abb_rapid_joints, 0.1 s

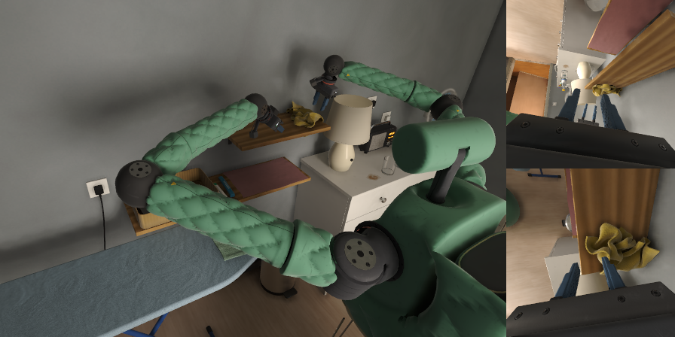R joints 110 50 -91 95 -87 93 -55, 850 -304 421, 26 0 -97, 95 18 26, 41. L joints 111 48 -93 117 106 -44 -13, 722 24 428, 30 -71 -63, 95 21 21, 39. Torso joints 724. Base. Camera -255 733 975, 72 -45 -53, -50 -86 4
T_ROB_R: MoveAbsJ [110.4,49.8,-90.8,95.0,-86.7,92.5,-54.8], vmax, fine, tool0;
T_ROB_R: g_MoveTo 41.1;
T_ROB_L: MoveAbsJ [110.7,48.4,-92.6,116.7,105.5,-44.4,-13.5], vmax, fine, tool0;
T_ROB_L: g_MoveTo 38.5;
Set_torso [724.2];
Set_base [0.0,0.0,0.0];

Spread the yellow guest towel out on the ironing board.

T_ROB_R: MoveAbsJ [110.1,49.5,-91.0,94.5,-86.4,92.8,-54.0], vmax, fine, tool0;
Set_base [0.0,0.1,0.0];
